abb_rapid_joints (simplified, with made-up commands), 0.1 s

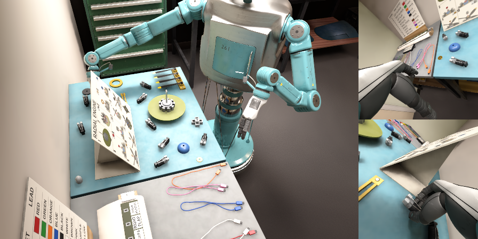R joints 59 48 -37 32 94 -65 -72, 558 -519 19, 0 0 -100, 81 58 0, 21, tips 15 27 124, 21 64 126, 4 63 126. L joints 34 31 -28 131 22 -105 41, 454 195 135, 0 0 -100, -100 0 0, 96, tips 15 12 123, 21 -106 124, 4 -106 125. Torso joints 311. Base. Camera 1258 310 962, -61 -33 -72, -49 87 2
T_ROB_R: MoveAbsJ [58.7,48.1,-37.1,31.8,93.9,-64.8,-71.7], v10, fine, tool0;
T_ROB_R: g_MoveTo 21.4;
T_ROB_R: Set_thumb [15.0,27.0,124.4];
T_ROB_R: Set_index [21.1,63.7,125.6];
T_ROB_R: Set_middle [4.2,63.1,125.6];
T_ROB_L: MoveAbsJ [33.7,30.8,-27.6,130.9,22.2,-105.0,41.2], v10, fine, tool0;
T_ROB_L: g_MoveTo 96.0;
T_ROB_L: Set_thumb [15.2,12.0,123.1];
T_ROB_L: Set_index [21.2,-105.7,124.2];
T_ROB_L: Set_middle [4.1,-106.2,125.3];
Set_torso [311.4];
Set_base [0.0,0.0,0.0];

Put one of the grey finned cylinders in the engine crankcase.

T_ROB_R: MoveAbsJ [58.7,48.1,-37.1,31.8,93.9,-64.8,-71.8], v10, fine, tool0;
T_ROB_R: g_MoveTo 5.8;
T_ROB_R: Set_thumb [15.5,37.3,121.9];
T_ROB_R: Set_index [21.1,58.1,123.6];
T_ROB_R: Set_middle [4.2,61.0,124.1];
Set_base [0.2,0.2,0.0];
